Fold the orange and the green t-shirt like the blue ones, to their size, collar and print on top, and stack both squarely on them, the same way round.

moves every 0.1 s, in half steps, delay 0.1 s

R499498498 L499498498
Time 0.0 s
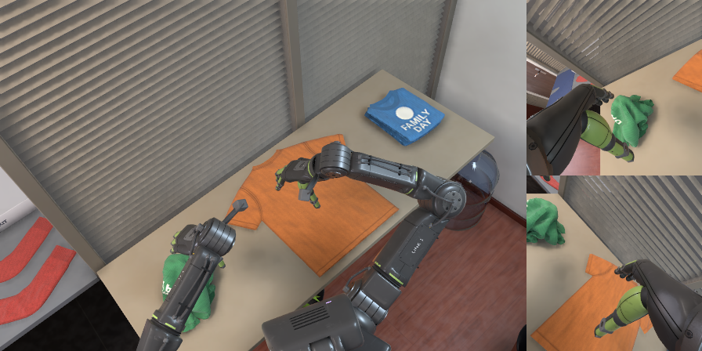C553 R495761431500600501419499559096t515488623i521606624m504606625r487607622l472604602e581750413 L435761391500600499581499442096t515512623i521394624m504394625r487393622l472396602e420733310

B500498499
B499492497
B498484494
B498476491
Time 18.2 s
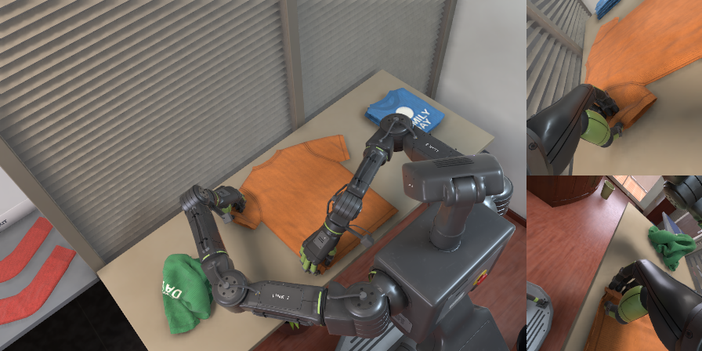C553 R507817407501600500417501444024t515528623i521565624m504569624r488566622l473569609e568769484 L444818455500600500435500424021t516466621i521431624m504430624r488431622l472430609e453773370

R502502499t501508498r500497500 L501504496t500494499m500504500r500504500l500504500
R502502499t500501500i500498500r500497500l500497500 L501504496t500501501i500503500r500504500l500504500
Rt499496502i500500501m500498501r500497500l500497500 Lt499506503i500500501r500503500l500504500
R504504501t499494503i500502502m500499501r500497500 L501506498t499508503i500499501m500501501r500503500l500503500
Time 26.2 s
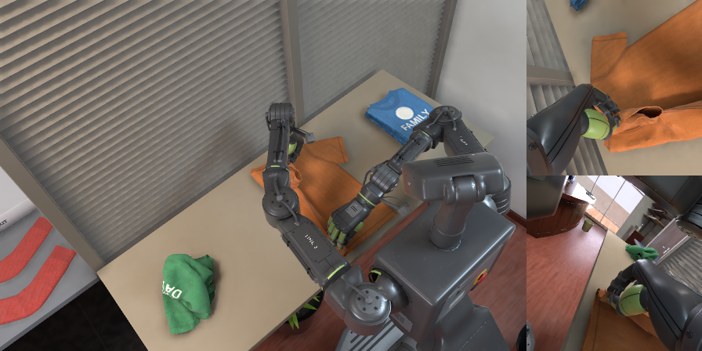C553 R523810420473594478422466447000t516543622i521557625m505556624r487552622l473554609e607778497 L487802490462587469444452433000t516453621i521440625m504443624r488446621l472444609e485754415

R508514502496500505500 L516536509496502507500
R504514499496500505500 L511534505496502507500
R502512499 L508530502496500507500
R501510498497502503500 L506526502496500505500
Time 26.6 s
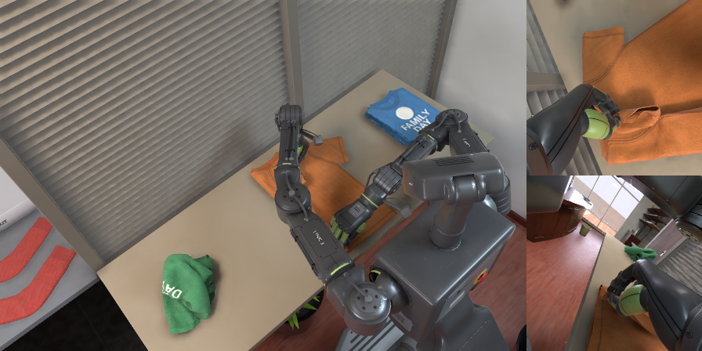C553 R525813421470592475424461449000t515543622i521557625m505556624r487552622l473554609e613782496 L490810492457584466446446435000t516453621i521440625m504443624r488446621l472444609e492757420

R501508498497500503500 L502520499497500503500
R501504498 L501512496499500504500
R501502498499500502500 L501504496499500502500
L499500496
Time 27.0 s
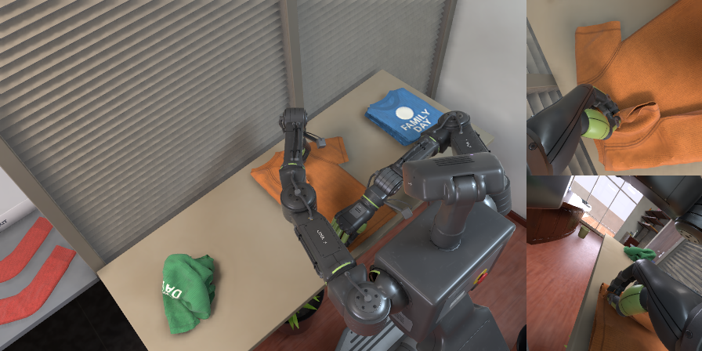C553 R525815421468591473424458449000t515543622i521557625m505556624r487552622l473554609e615784496 L491814493455582464448443436000t516453621i521440625m504443624r488446621l472444609e495760422

hold
hold
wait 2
R497498495 L499498496
L497498495
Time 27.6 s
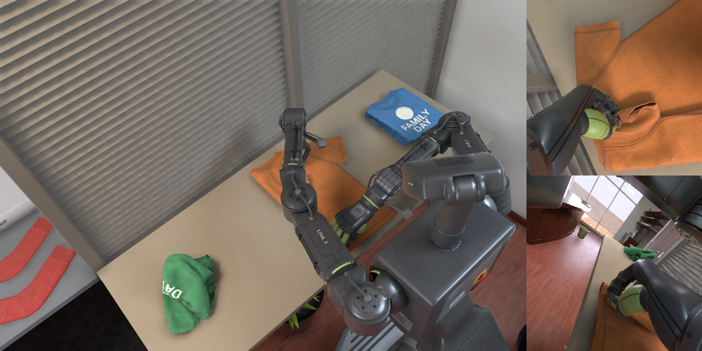C553 R525815421467591473425458450000t515543622i521557625m505556624r487552622l473554609e615784495 L491814493455582464448443436000t516453621i521440625m504443624r488446621l472444609e496760422

R497500495
hold
hold
hold
R499496496 L500492494
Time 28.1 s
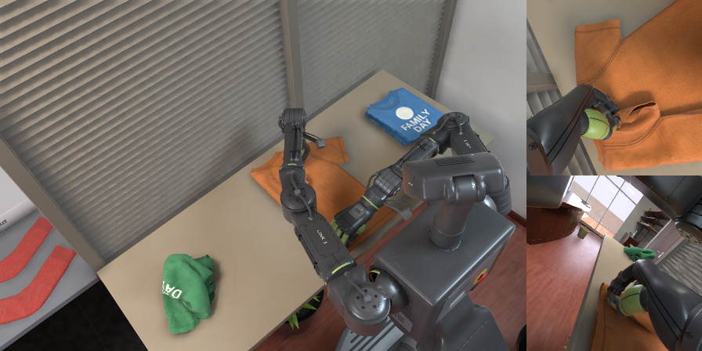C553 R524815421467591473425458450000t515543622i521557625m505556624r487552622l473554609e615784495 L490814493455582464448443436000t516453621i521440625m504443624r488446621l472444609e495760422

R499494496 L498486493
R497492495 L496478493e499484502
R496490493 L494474492e498482499
R496490493 L491476489e492486498
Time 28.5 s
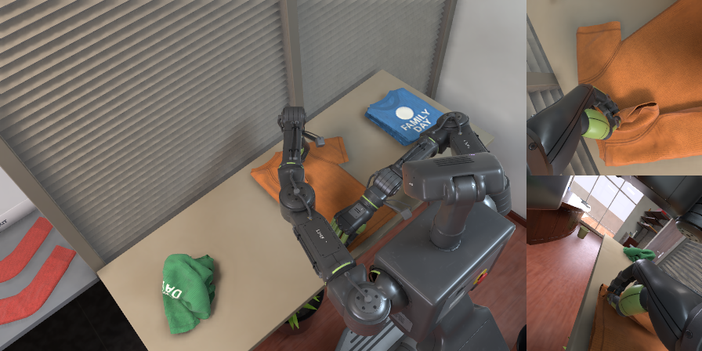C553 R524814421467591473425458450000t515543622i521557625m505556624r487552622l473554609e614784495 L490811492455582464448443436000t516453621i521440625m504443624r488446621l472444609e495758421

R496494493 L491484489
R494498492e491494502 L491492489
R494498492e490494499 L489500487
R493502494 L487508486
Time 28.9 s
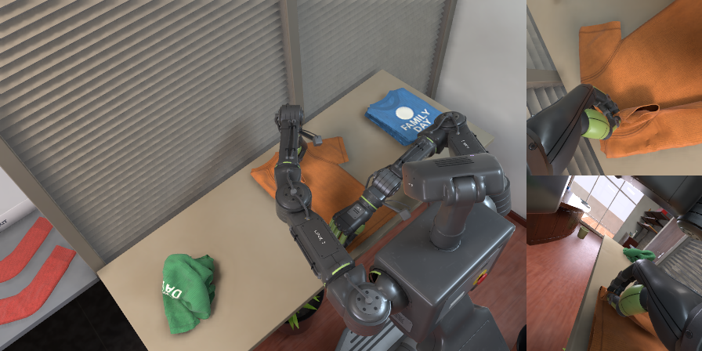C553 R523813420467591473425458449000t515543622i521557625m505556624r487552622l473554609e612784496 L488808490455582464448443436000t516453621i521440625m504443624r488446621l472444609e492756420

R496506493 L489514487
R496504493 L493512490
R497502495 L494508492
L497504495
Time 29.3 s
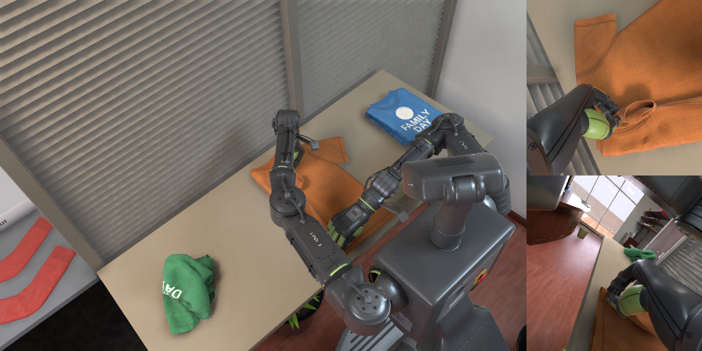C553 R522814419467591473425458450000t516543622i521557625m505556624r487552622l473554609e611785495 L486811489455582464448443436000t516453621i521440625m504443624r488446621l472444609e488757418

R501500496 L499500496
hold
hold
R499496498501500498500 L497492495
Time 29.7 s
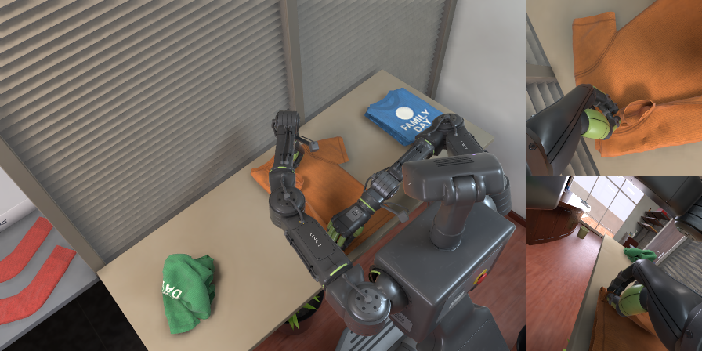C553 R522815419467591473425458450000t515543622i521557625m505556624r487552622l473554609e611785495 L486812488455582464448443436000t516453621i521440625m504443624r488446621l472444609e488758418

R497494495503500497500 L494484492503500497500
R494488492505500495500 L491472489506500493500
R493484490506500493500 L485462485507500491500
R489480488507500491500 L479452479509500490500
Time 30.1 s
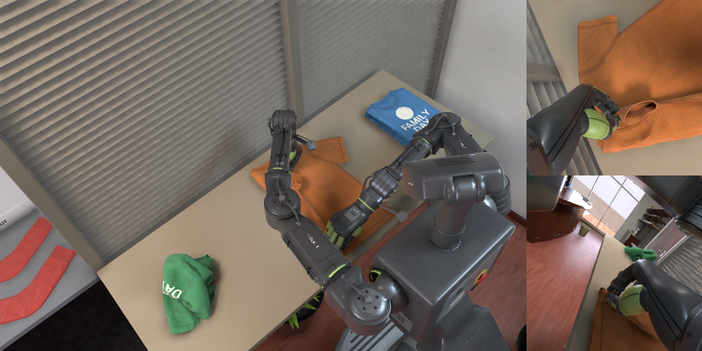C553 R521813418470592476423461449000t516543622i521557625m505556624r487552622l473554609e608784495 L484808487458584466446446435000t516453621i521440625m504443624r488446621l472444609e485756416

R487480488509500490500 L474450476512500487500
R485480485512500489500 L470452473513500485500
R486482484510500488500 L469460470513500485500
R484486485510500488500 L468472468513500485500
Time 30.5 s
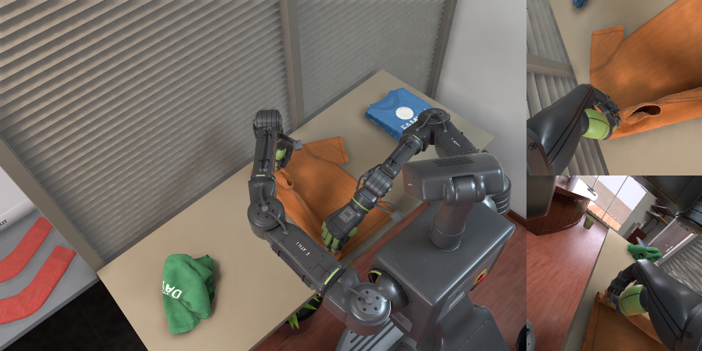C553 R519809416477596482421471446000t515543622i521557625m505556624r487552622l473554609e599779495 L479798483466590473441458431000t516453621i521440625m504443624r488446621l472444609e476753408

R484492485510500488500 L466484467511500484500
R484496483512500489500 L463492469511500484500
R484498483512500489500 L462498466510498486500
R484500483510500488500 L460502464510498486500e466514451
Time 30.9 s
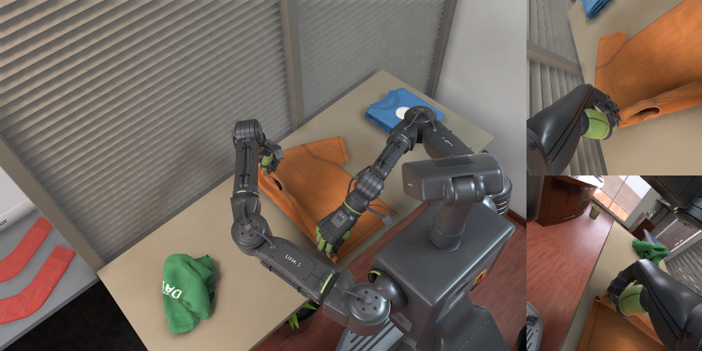C553 R515808413486598489419482445000t515543622i521557625m505556624r487552622l473554609e588773494 L471796477477596481437471428000t516453621i521440625m504443624r488446621l472444609e466755398

R482500482510500488500 L459504463510500486500e470516452
R482502482510500488500 L459506463512500489500e472520452
R484506483509500490500 L459512461510500488500e475520455
R485506485509500492500 L464512467509500490500
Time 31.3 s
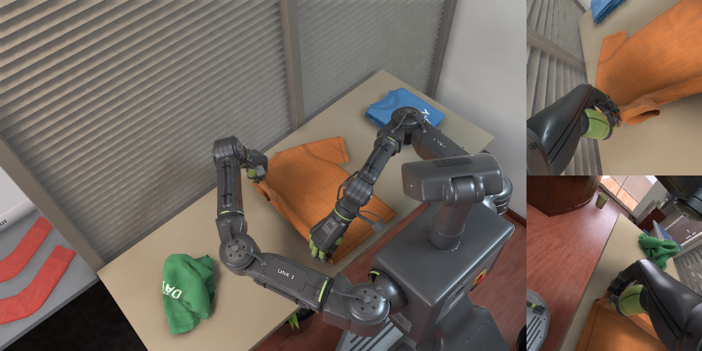C553 R511809410495600496417494444000t516543622i521557625m505556624r487552622l473554609e577768489 L462797470487598489435483426000t516453621i521440625m504443624r488446621l472444609e459759387

R489506488508500494500 L472514473507500491500
R494504492505500495500 L482510482504500495500
R497502495 L491506489503500497500
L497500495
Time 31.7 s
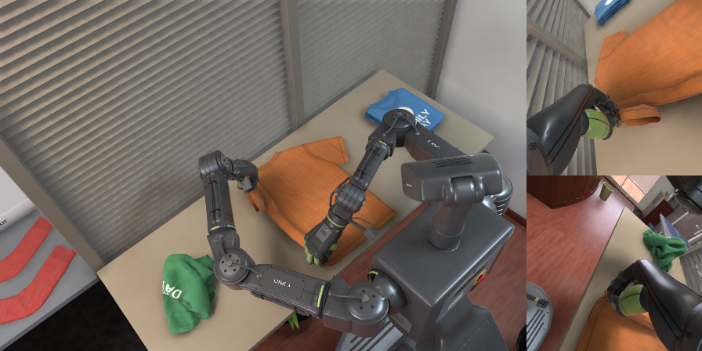C553 R509810408500600500417500444000t516543622i521557625m505556624r487552622l473554609e570766486 L456800465492599493435490425000t516453621i521440625m504443624r488446621l472444609e455762380

R502498499500500500500 Li499517494
hold
Lm500506498
hold
Lt502481491r500501500l501501500
R504498501 L504498501t502481490
R506498502 L507498504t502480490
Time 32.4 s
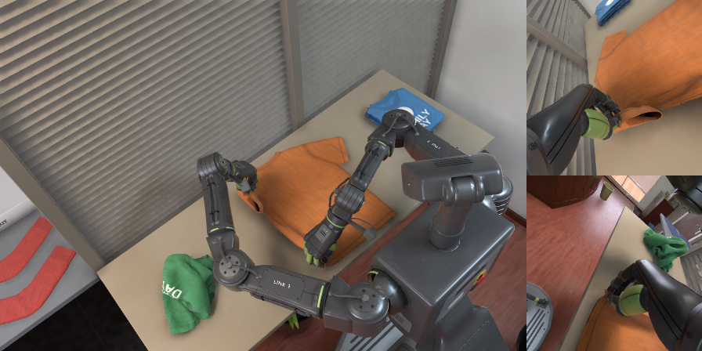C553 R508811408500600500417500444000t516543622i521557625m505556624r487552622l473554609e570766485 L456801464493600494435491425000t516453621i522440626m504444624r488446621l472444609e455763379

R506498502 Li498517493m500506497
hold
L502496499
hold
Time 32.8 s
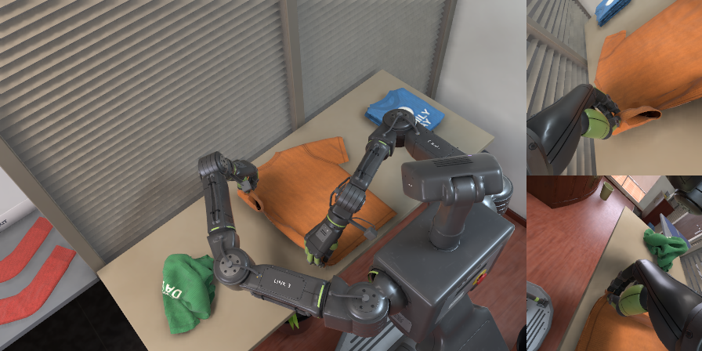C553 R509811408500600500417500444000t516543622i521557625m505556624r487552622l473554609e570766486 L456801465493600494435491425000t516453621i521440626m503444624r488447621l473445609e455763380

hold
R504498501 L506496502
L507496504499500502500
R507496504497500503500 L514492508496500505500
R511496505496500505500 L523490515494500507500
R514498508494500507500 L531488521493500509500
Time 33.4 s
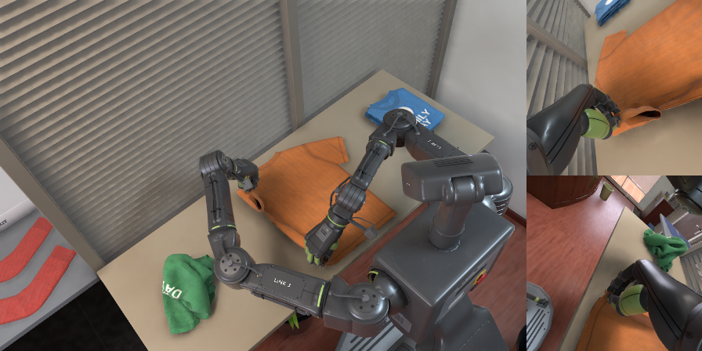C553 R509810409499600500417499444000t516543622i521557625m505556624r487552622l473554609e571767486 L457800466491599493435489425000t516453621i521440626m503444624r488447621l473445609e456762381

R514498508493500509500 L536488527490500512500
R516498511491500510500 L539490530488500513500
R516498511491500510500 L543492531488500513500
R518498511491500510500 L543496531489500516500
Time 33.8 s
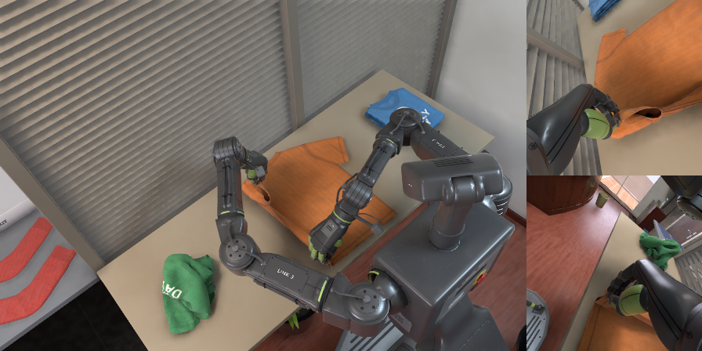C553 R511810410493600495417491444000t516543622i521557625m505556624r487552622l473554609e577770489 L464798471483598486436479426000t516453621i521440626m503444624r488447621l473445609e460759389

R516498511490500512500 L543498533489500516500
R516498511490500512500 L543506531487500515500
R516500509491500510500 L541508530487500515500
R514502508491500510500 L539510530487500515500e548486551
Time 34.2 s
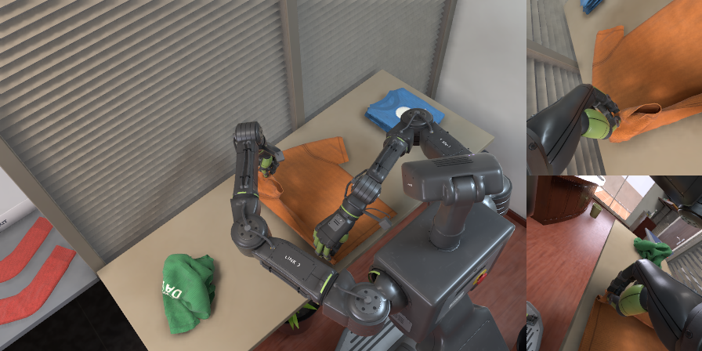C553 R514810413485598488419481445000t516543622i521557625m505556624r487552622l473554609e586775493 L472798478473594478439465429000t516453621i521440626m503444624r488447621l473445609e467756399

R514504508490500512500 L536512527489500516500e548488551
R514506508491500510500 L535516524490500514500e548496543
R514506508491500510500 L533522522491502510500
R512508510493500510500 L528530518493502509500
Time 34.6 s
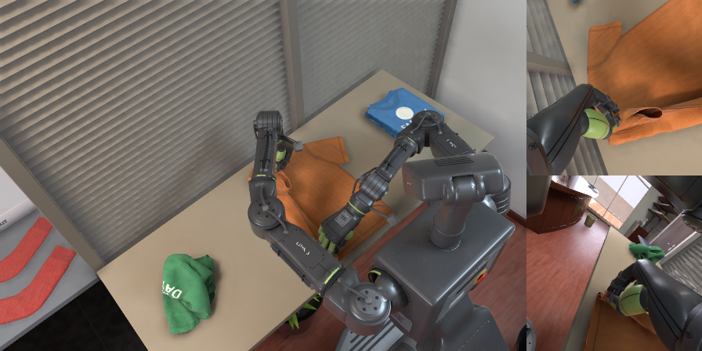C553 R517811415477596481421471447000t516543622i521557625m505556624r487552622l473554609e595780495 L480801484463588469444452432000t516453621i521440626m503444624r488447621l473445609e477753410

R514512510493500510500 L524536517493500509500
R512514508493500509500 L521536514493500509500
R511514505494500507500 L518532511496500507500
R508510502495500505500 L511524505
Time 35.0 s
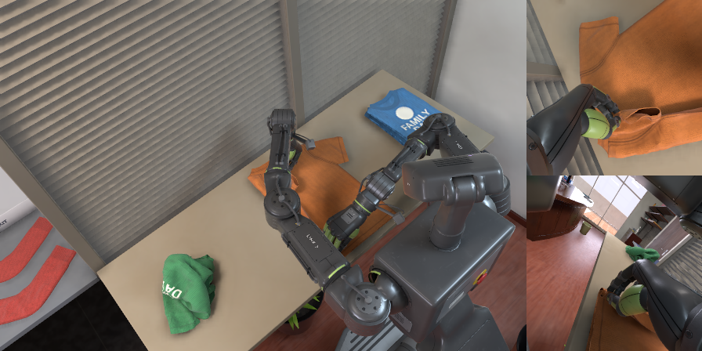C553 R519814417470592476423462448000t516543622i521557625m505556624r487552622l473554609e605784495 L485809488457583465447445436000t516453621i521440626m503444624r488447621l473445609e486756417

R504506501497500503500 L506514502499500502500
R502504499 L502506499
hold
L501498496500500500500
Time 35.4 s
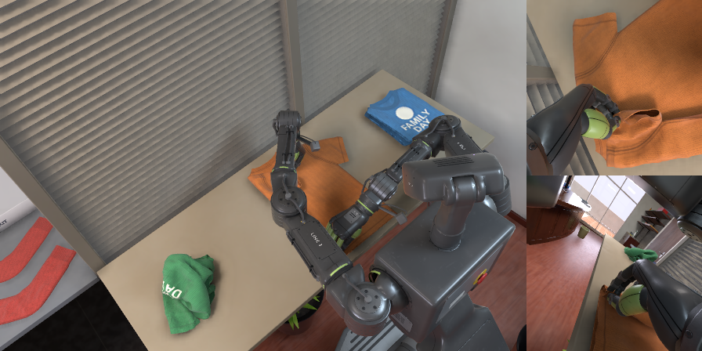C553 R521816418468591474424459449000t516543622i521557625m505556624r487552622l473554609e609786495 L486813489455582464448443436000t516453621i521440626m503444624r488447621l473445609e489759419

hold
R499498498
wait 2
R497498495 L497498495
R495498495 L495498495
hold
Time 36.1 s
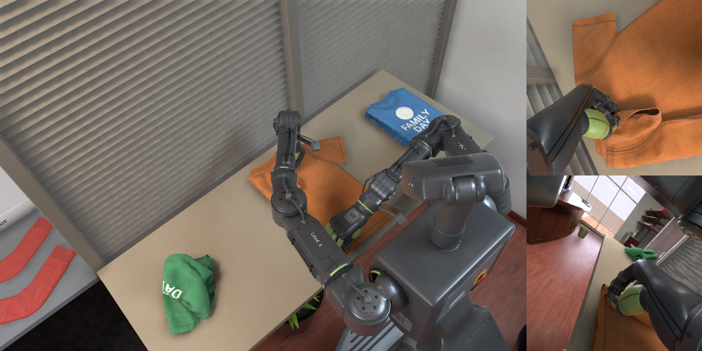C553 R521816418468591474424459449000t516543622i521557625m505556624r487552622l473554609e608786495 L486813489455582464448443436000t516453621i521440626m503444624r488447621l473445609e489759419

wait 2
Rt502519491i499485494m500495498 Lt502483492i499516494m501505498
Rt502514494i500487495m500496498 L501496496t501489495i499513496m501504499
R501498498t502512495i500489496m500497498 Lt501491496i499512496m501503499
R502496499t501507497i500492497m500498499r500502500l499502500 L501494498t500496498i499509497m501501499r500499500l499499500
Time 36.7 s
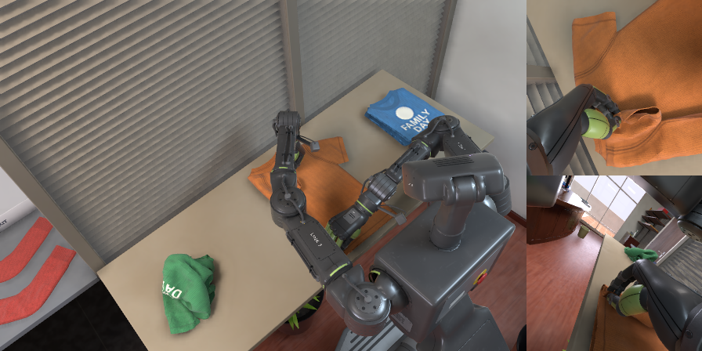C553 R520816418468591474424459449000t516543622i521557626m505557624r487552622l473554609e608786495 L486813489455582464448443436000t516454622i522440626m504444624r488447621l473445609e489759418

R502494499t500496501i500500499m499502500r500507500l500506500 L502494499t499507502i499502499m500497501r500494500l499494500
Rt499490502i500504500m499504501r500510500l499508500 Lt499513503i499498500m500494501r500492500l500494500
R502496499t499486502i500508500m500507501r500507499l500510500 L502494499t499517503i500494500m500492501r500490500l500492500
R502494499r500507500 L502494499l500493500
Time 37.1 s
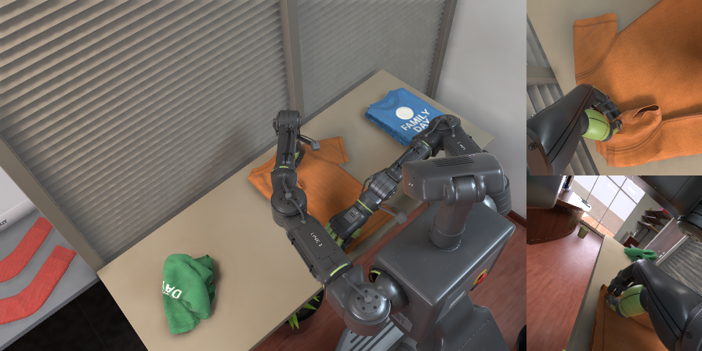C553 R521815418468591474424459449008t515537624i521559625m504560625r487560622l472561609e608786495 L486812489455582464448443436008t515463624i521440625m504440625r488441621l472440609e489758419

R502494499t500493500i500506500m500506500r500507500l500507500 L502494499t500507500i500495500m500495500r500495500l500493500
R504496499t500496500l500505500 L502494499t500504500i500497500m500496500r500496500l500494500
R504496501t500495500i500505500m500505500r500506500l500506500 L504494499t500504500i500495500m500495500r500494500l500494500
R504494501 L504494499t500504500
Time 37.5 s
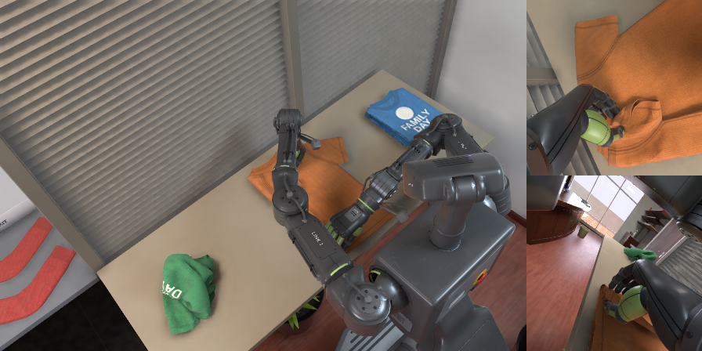C553 R521814419468591474424459449025t515527624i521567625m504567625r487567621l472569609e609785495 L487811490455582464448443436025t515473625i521434626m504433625r488433621l472431609e490758419

R504492501t500496500i500504500m500504500r500504500l500504500 L504492501t500504500i500496500m500496500r500496500l500496500
R504490501502500499500i500502500r500502500 L504488501503500497500
R506488502503500497500m500502500 L506486500506500493500t500502500i500498500r500498500
R508482502506500493500 L504482499509500492500r500499500
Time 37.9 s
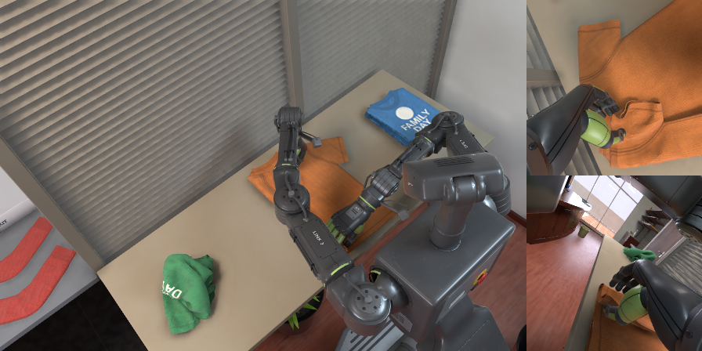C553 R522813420469591474424460449033t514523624i521571625m504571625r487572621l472574609e610783496 L488810491456583465447445435034t515477625i521429626m504429625r487428621l472426609e491757420

R507476504507500491500t501499500i500501500m500501500r500501500l500501500e493458510 L506474502509500490500t500501500m500499500r500499500l500499500
R509472505507500491500 L505468504510500488500
R511470505507500491500t500499500 L510468503510500488500i500499500
R511474505506500493500 L508472502507500491500
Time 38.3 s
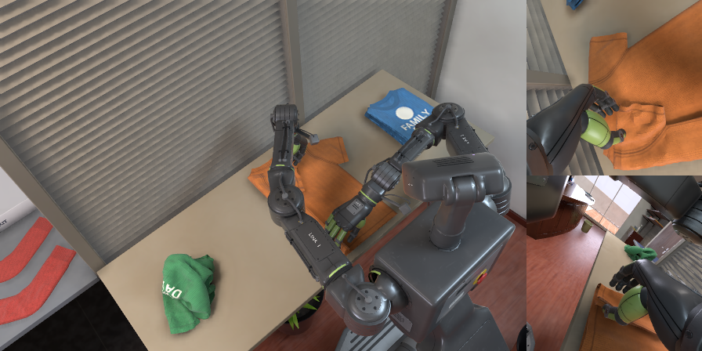C553 R524808421474594478422466448035t515522624i521572625m504572625r487573622l472575609e609776497 L490805492463588470443453432035t515478625i521428626m504428625r487427621l472425609e488756418

R507480504 L504478501504500493500
R504488501502500499500 L502488499503500497500
hold
hold
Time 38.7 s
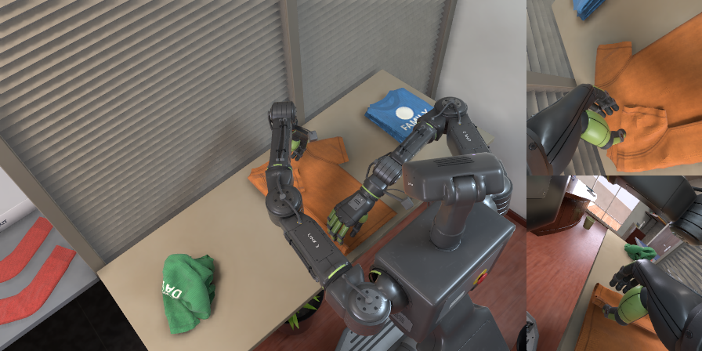C553 R526804422476595481421469447036t515522624i521572625m504572625r487573622l472575609e609771498 L491801493467590473441458431036t515478625i521427626m504428625r487427621l472425609e487754417

hold
R502498501 L499498496
R505496504501500498500 L498496493501500498500
R511492512 L496492491
R515488519503500497500 L496490486503500497500
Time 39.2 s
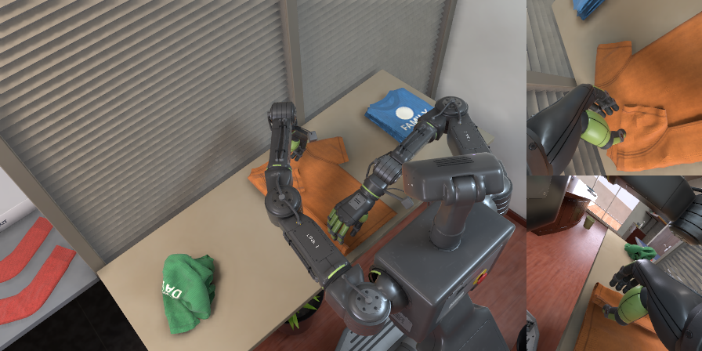C553 R527804423477595481421470447036t515522624i521572625m504572625r487573622l472575609e610770498 L491801493467590473441458431036t515478625i521427626m504428625r487427621l472425609e486755416

R521484529505500497500 L494486484503500497500
R526482534505500495500 L493486479504502495500
R529480544504500493500 L495482474504502495500e470490475
R531478552506500493500 L496480470506500493500
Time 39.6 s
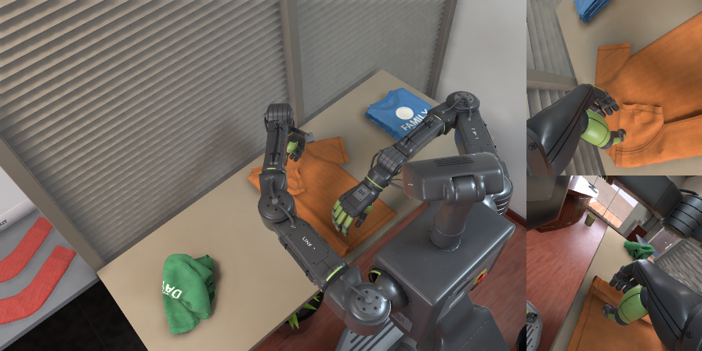C553 R530802428478596483420472446036t515522624i521572625m504572625r487573622l472575609e618766499 L490799490469591474440460430036t515478625i521427626m504428625r487427621l472425609e481754413

R532476561507500491500 L499478466507500491500
R533478568507500491500 L505480462507502491500
R531478573507500491500 L509482461507502491500
R527480574509500490500 L515486461507502490500
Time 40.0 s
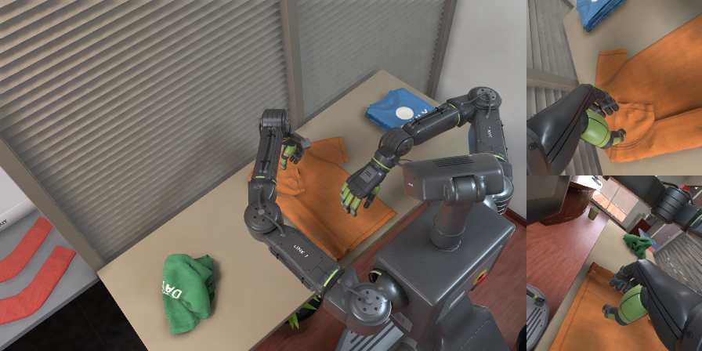C553 R539797443484598487419480445036t515521624i521572625m504572625r487573622l472575609e631762497 L490795483474594479437467429036t515478625i521427626m504428625r487427621l472425609e472753405

R521484573509500490500 L522490460505502489500
R515490571509500490500 L526494460505502491500
R509494571507502491500e507492496 L535494456507502491500
R502498571506502493500e502492499 L548496449507502491500
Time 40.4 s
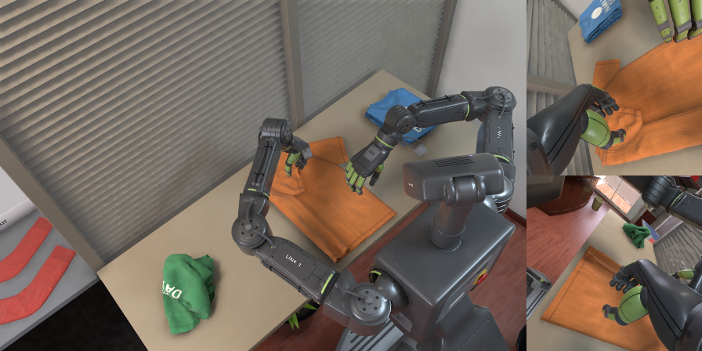C553 R544794457490599492418487445036t515521624i521572625m504572625r487573622l472575609e639761495 L493794476480597483434474429036t515478625i521427626m504428625r487427621l472425609e465755397

R496502578506504493500 L560498442507502491500
R490504585504504495500 L570498439505502491500
R485504589503504497500 L576496438505502491500e485502473
R480506592505504497500 L580498440507502491500e488502478
